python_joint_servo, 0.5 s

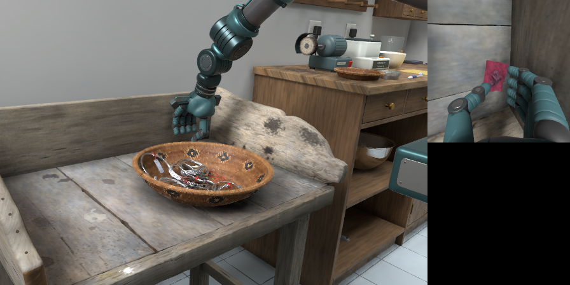R joints -11 67 74 5 17 10, 792 125 49, 38 -1 -93, 93 -2 38, 31, tips 0 -26 144, 35 23 147, 12 23 147, -12 23 146, -35 23 147. Camera -104 849 384, 70 -65 -30, -66 -75 6
arm.servo_j([-0.197, 1.163, 1.294, 0.088, 0.304, 0.171])
arm.gripper.move(0.031)
arm.move_thumb(0.000, -0.026, 0.144)
arm.move_index(0.035, 0.023, 0.147)
arm.move_middle(0.012, 0.023, 0.147)
arm.move_ring(-0.012, 0.023, 0.146)
arm.move_little(-0.035, 0.023, 0.147)

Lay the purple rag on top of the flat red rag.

arm.servo_j([-0.201, 1.093, 1.370, 0.090, 0.298, 0.176])
arm.gripper.move(0.048)
arm.move_thumb(0.000, -0.035, 0.144)
arm.move_index(0.035, 0.033, 0.147)
arm.move_middle(0.012, 0.033, 0.147)
arm.move_ring(-0.012, 0.033, 0.146)
arm.move_little(-0.035, 0.033, 0.147)
